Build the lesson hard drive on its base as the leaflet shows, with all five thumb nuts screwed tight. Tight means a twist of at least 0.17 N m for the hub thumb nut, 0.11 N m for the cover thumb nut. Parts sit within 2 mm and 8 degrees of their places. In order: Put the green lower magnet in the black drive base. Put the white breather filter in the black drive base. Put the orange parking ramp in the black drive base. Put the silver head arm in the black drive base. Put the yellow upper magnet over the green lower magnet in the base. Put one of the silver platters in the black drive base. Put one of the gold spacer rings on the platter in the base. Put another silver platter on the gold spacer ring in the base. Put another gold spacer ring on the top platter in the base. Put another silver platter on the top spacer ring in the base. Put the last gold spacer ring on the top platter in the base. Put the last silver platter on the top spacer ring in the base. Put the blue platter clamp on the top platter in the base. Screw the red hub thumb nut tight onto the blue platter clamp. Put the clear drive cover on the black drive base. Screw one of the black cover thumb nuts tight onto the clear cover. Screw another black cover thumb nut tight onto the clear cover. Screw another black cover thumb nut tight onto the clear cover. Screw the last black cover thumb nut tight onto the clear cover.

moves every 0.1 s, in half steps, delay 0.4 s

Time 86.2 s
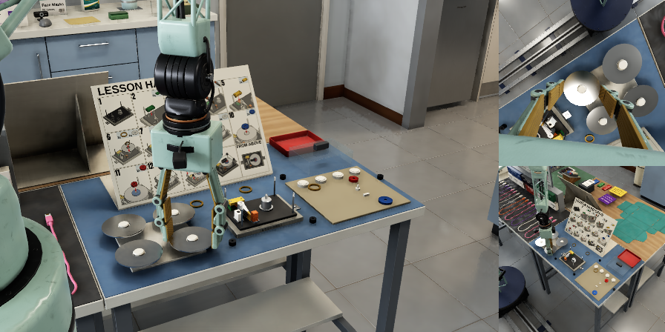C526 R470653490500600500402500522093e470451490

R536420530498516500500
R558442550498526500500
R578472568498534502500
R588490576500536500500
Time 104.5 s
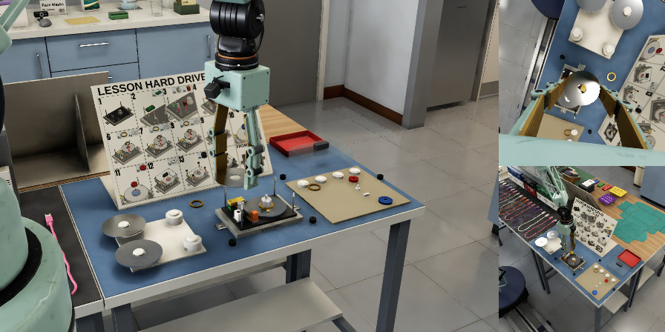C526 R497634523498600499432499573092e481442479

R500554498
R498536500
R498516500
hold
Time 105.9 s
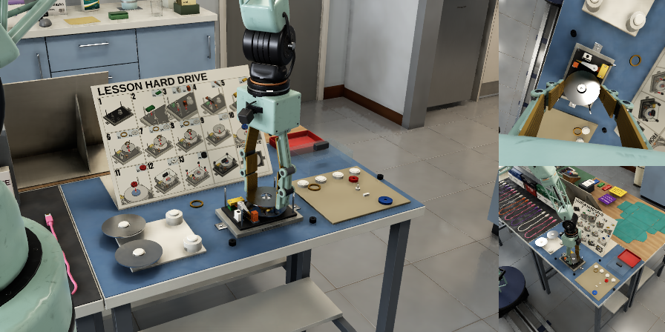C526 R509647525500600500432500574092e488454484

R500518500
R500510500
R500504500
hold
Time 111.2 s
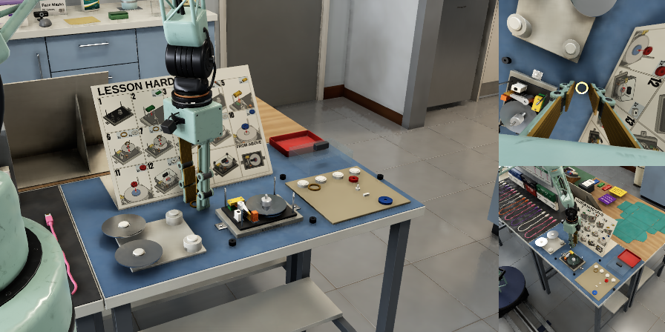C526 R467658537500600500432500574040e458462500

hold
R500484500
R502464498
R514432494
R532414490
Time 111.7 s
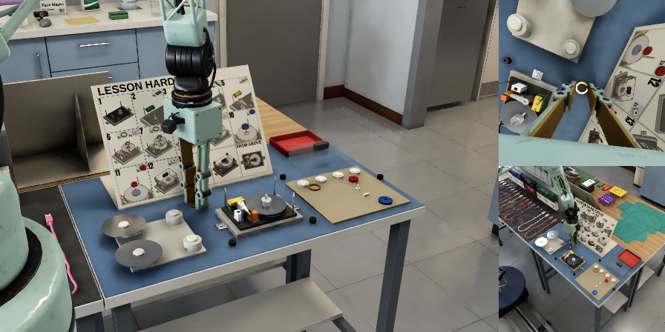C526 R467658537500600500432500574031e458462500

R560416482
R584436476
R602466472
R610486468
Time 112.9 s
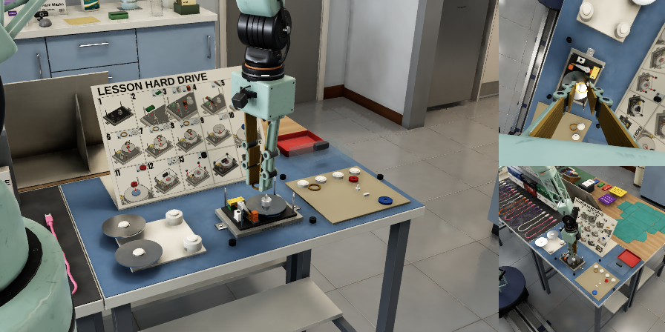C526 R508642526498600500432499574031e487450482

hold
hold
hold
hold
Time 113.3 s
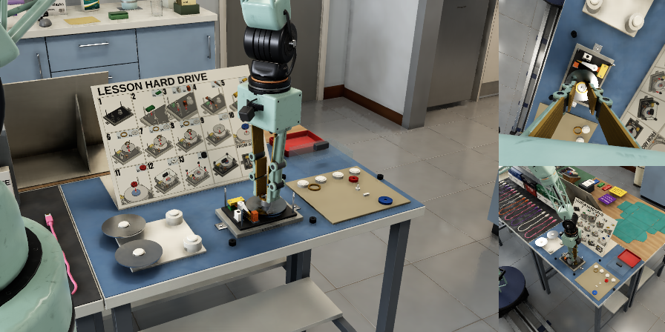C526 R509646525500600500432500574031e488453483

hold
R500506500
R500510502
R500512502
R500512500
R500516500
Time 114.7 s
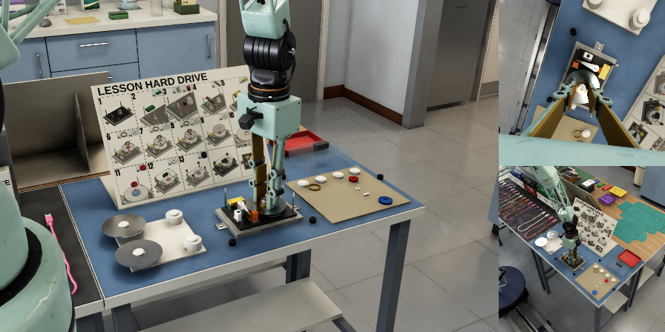C526 R509650525500600500432500574031e489457485

hold
hold
R500498500
R500484500
R500468500
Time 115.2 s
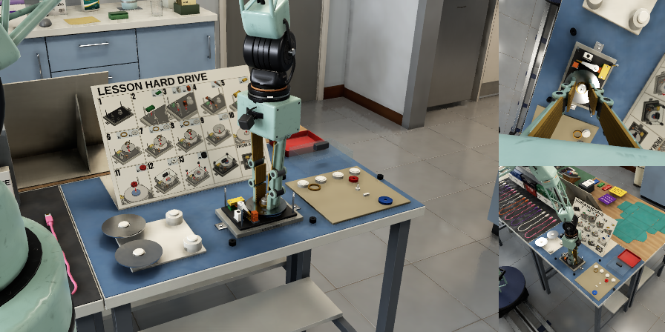C526 R509650525500600500432500574041e489456485

R500452500
R496446498
R484454488500498500500
R466470474500494500500
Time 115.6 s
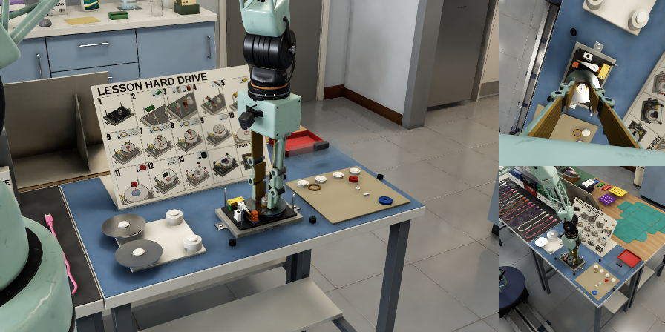C526 R509647526500600500432500574038e488454484

R442484458498490500500
R422490444498488500500
R412494436498488500500
R410500434498486502500
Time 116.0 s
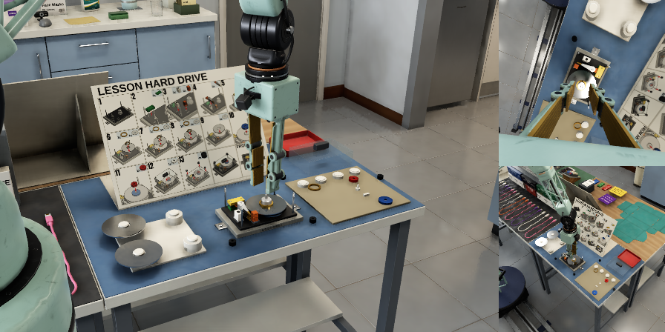C526 R506638523500600501431500572038e485445480

R410500434498486502500
R410500434498486502500
R412500434498486502500
R412502434496486502500
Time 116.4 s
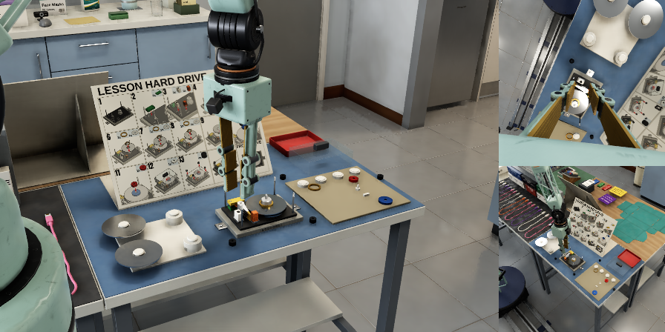C526 R489637510501600501425500566038e475439479

R412502434496488502500
R412504434496488502500
R414510432496486502500
R414516436496486502500
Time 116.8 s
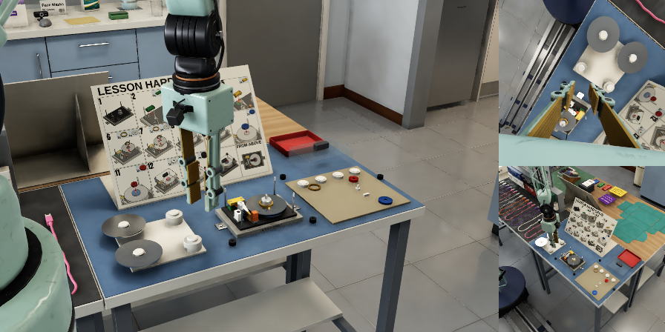C526 R471637496501600502418500558038e465435480

R424524448498488502500
R442530460498492502500
R466530476
R484524488498498504500
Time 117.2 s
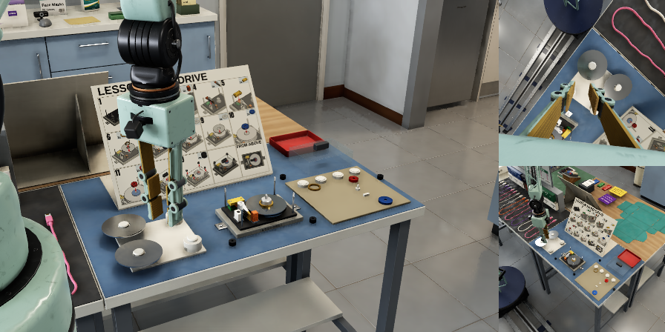C526 R455638484501600501414500551038e456435482

R496512498
hold
hold
hold
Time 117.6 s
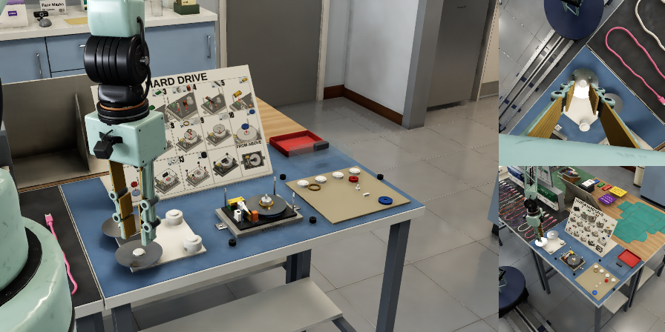C526 R445644476501600501411501546038e446442490

hold
R500506500500500500540
R500512500500500500540
R500516500500500500540
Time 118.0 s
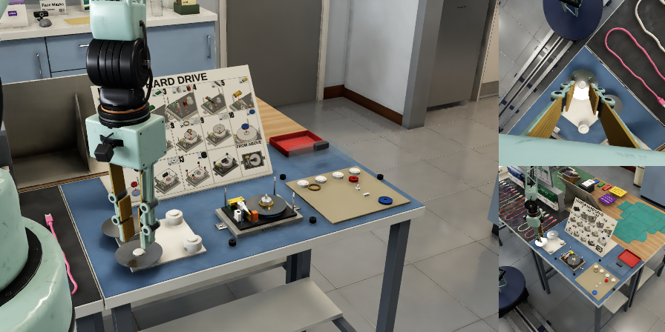C526 R445644476500600500411500546038e447442490

R498516500500500500540
R498514500500500500540
R498516502500500500536
R500518500
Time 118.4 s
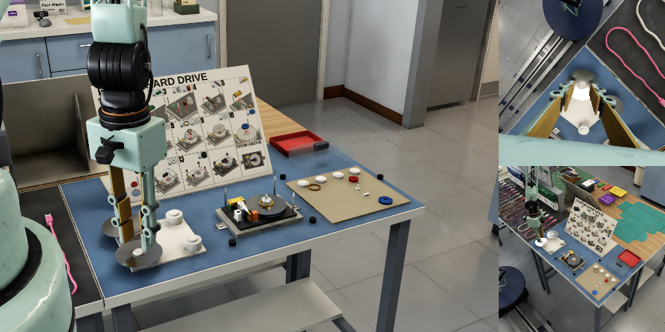C526 R445646476500600500411500546055e447445492

R500520500
R500520500
R500518500
R500512500
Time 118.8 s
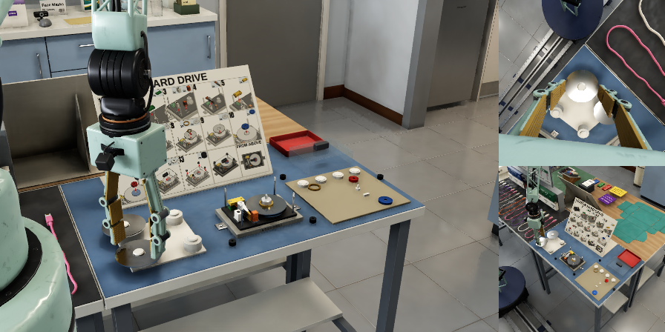C526 R445650476500600500411500546101e448448494

hold
hold
R500500502500500500475
R500500500
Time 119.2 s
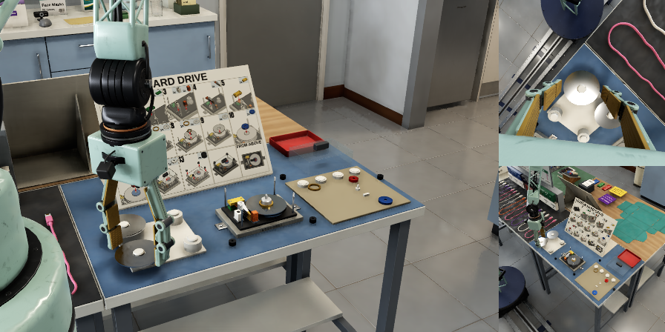C526 R445653476500600500411500546105e448452496

hold
hold
hold
hold
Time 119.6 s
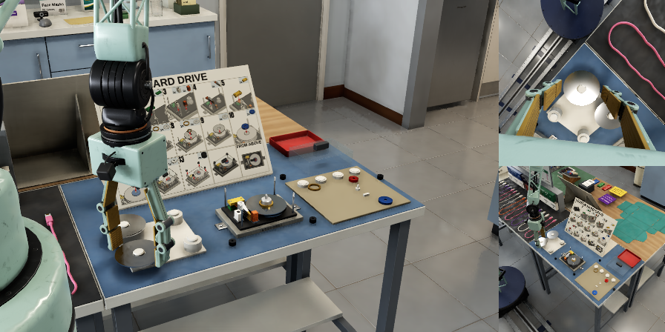C526 R445653477500600500411500546105e448452497

hold
hold
hold
hold
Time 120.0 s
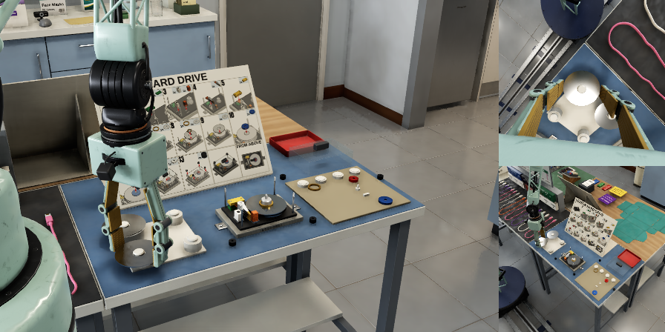C526 R445653476500600500411500546092e448452496

R500484502
R500466502
R502444500
R508434504
R532436522498504500500
R558446542498510500500
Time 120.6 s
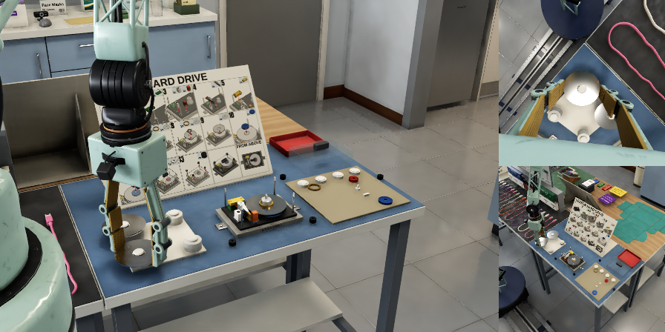C526 R445652477500600500411500546092e448451496

R578464558498512502500
R588476564500514500500
R588488564502514498500
R580492564502514498500
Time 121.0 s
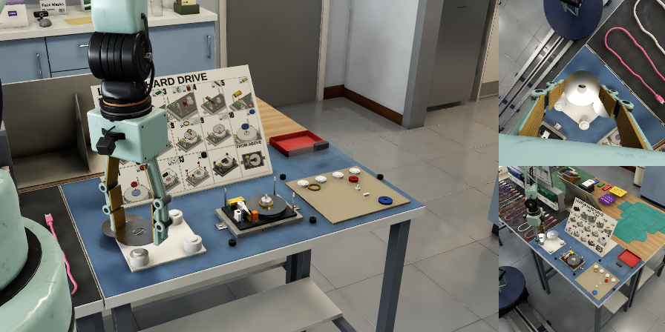C526 R449638480500600501412500548092e451435484

R582494566502512500500
R592498566502514500500
R596502568504514498500
R594502568504514496500
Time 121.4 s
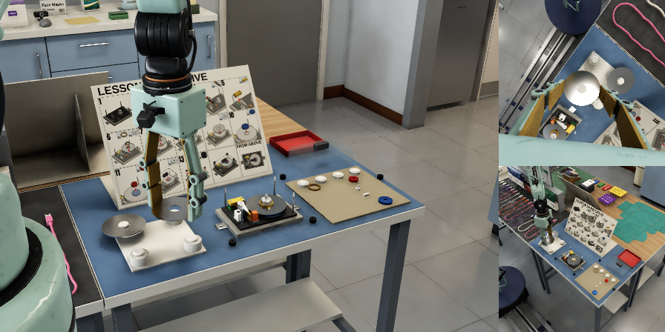C526 R466634492500600499417500556092e463433479

R594500568504514496500
R594500566502514496500
R588504562502514496500
R576508556502512496500
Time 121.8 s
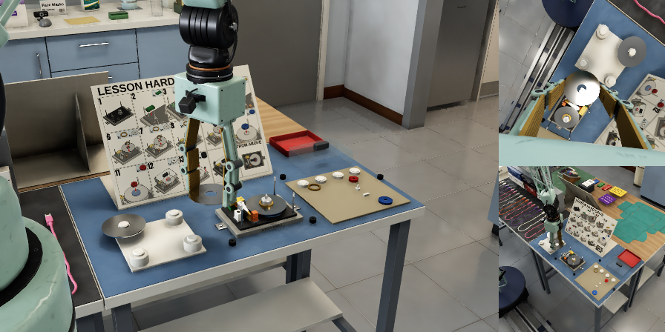C526 R484634507498600499423499564092e474436477

R556516542504508496500
R534522524504504496500
R516542512504502496500
R504556504
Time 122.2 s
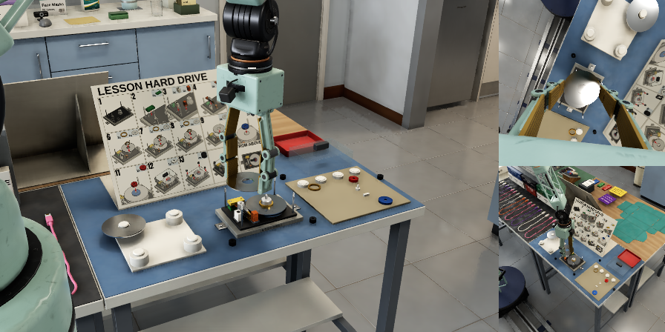C526 R503634520498600498430500571092e484442478

R498558500
R498542500
R498520498
R498508500
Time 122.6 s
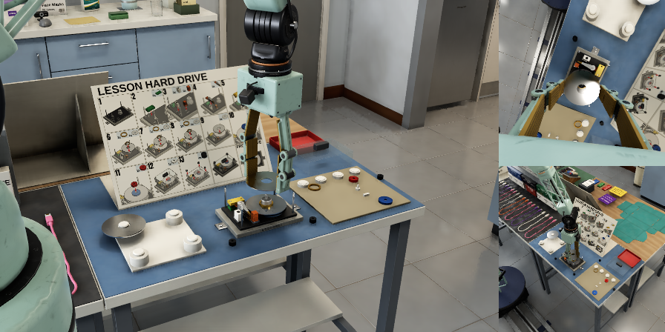C526 R509640525499600499432500574092e487450482

hold
hold
hold
hold
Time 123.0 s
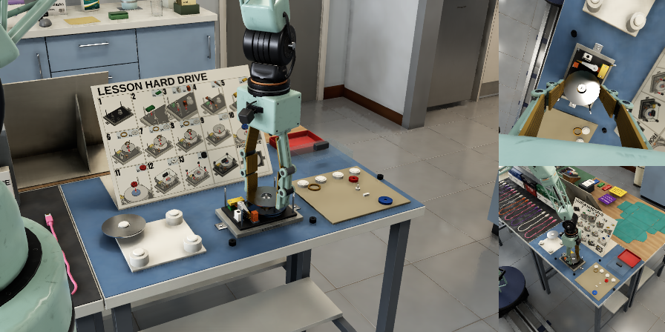C526 R509647525500600500432500573092e488454484

hold
R500504500
R500508500
R500512500
R500510500
R500512500
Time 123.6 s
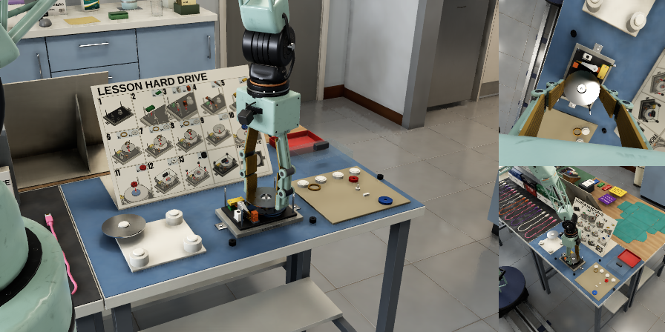C526 R509648525500600500432500573092e488454484

R500512500
R500508500
R500502500
hold
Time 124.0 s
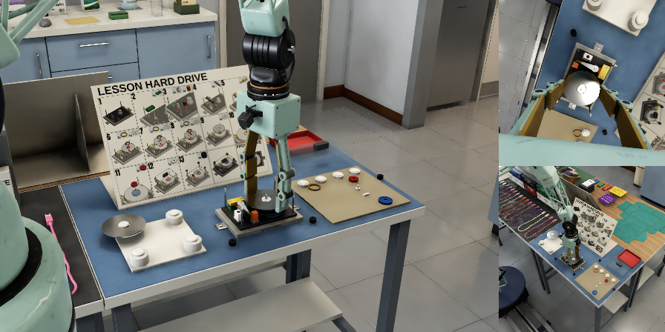C526 R509650525500600500432500573092e489456485

hold
R500502500500500500514
R500502500500500500508
hold
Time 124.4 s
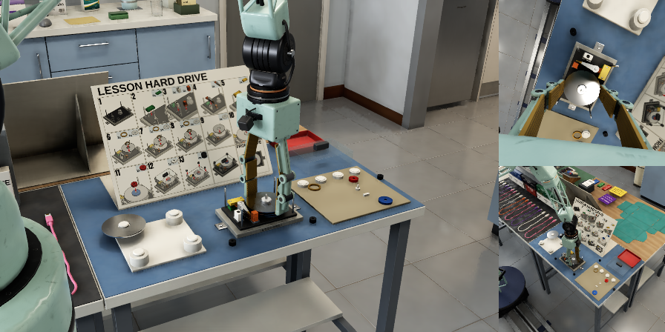C526 R509651525500600500432500573092e489457486

hold
hold
hold
R500492500
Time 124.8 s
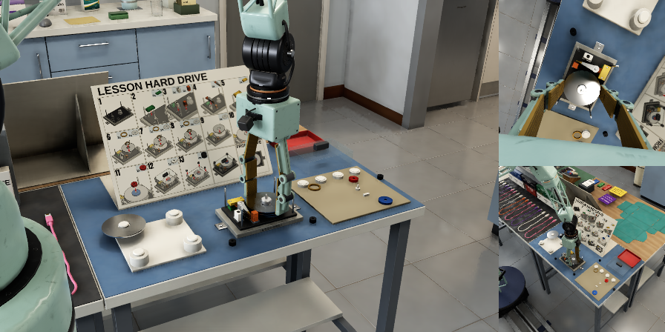C526 R509651525500600500432500573100e489457486

R500476500
R500456500
R500440500
R502442502
R506454504498494502500
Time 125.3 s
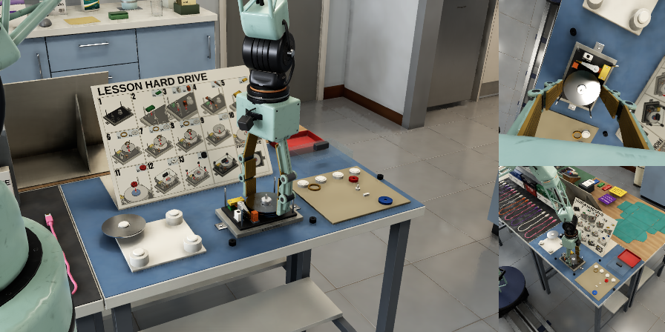C526 R509649525500600500432500573100e488455485

R520472518498480502500
R538484534498460500500
R556492550500442500500
R568496560500428500500
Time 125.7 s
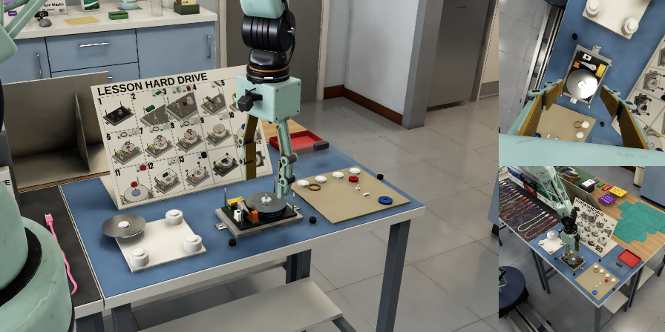C526 R509639525500600501432500573100e487448481

R574500564500422500500
R574504568502420500500
R574514568502422498500
R574524564504424498500
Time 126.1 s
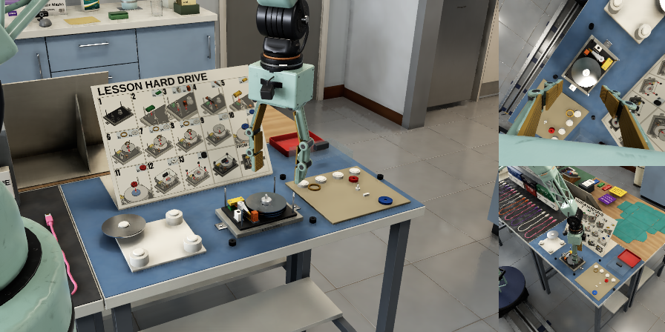C526 R518635533500600500412500547100e489448480

R562538554504436498500
R544550538504454498500
R526552524504472496500
R512540512506488496500
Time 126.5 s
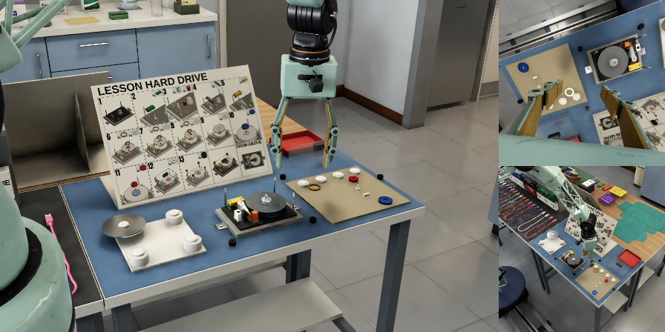C526 R534637549499600498401498485100e497463485

R504524504506496496500
R500512498
hold
hold
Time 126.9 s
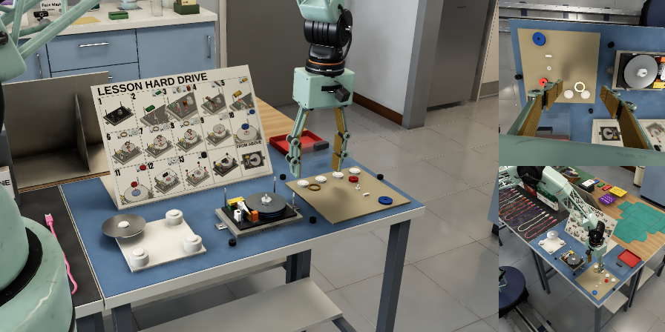C526 R541647555498600498408498462100e502475488

hold
hold
R500504500500500500460
R500510500500500500460
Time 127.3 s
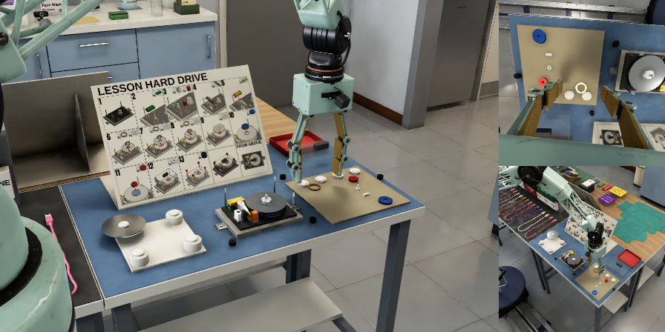C526 R541648555500600500408500461100e502475488

R500516500500500500460
R502516500500500500460
R502514500500500500464
R502514498
R500518498
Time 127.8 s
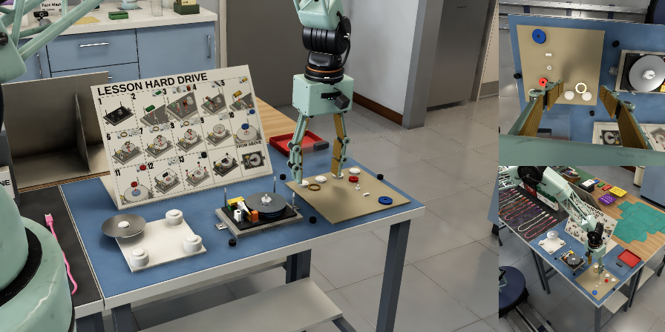C526 R541650555500600500408500461083e502476489

R500520498
R500520500
R500516500
R500510500
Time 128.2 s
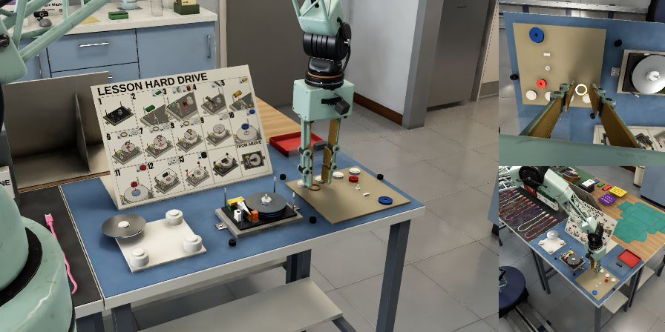C526 R541653555500600500408500461040e503478489

hold
hold
R500500500500500500479
hold
